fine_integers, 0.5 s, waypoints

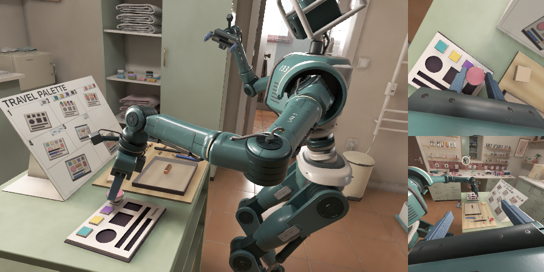R 391 -196 413, 15 96 -24, 95 -8 29, 110. L 516 460 61, 32 12 -94, 34 -94 0, 43. Base. Camera 191 988 460, 18 -91 -37, -97 -22 8
39089,-19602,41304,-13471,-15590,-13736,11000,51554,46031,6073,-29883,-5237,-5280,4253,0,0,0

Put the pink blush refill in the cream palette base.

39066,-19591,41315,-13475,-15596,-13736,11000,48183,55522,5273,-29272,-7149,-5145,3666,-73,9,2
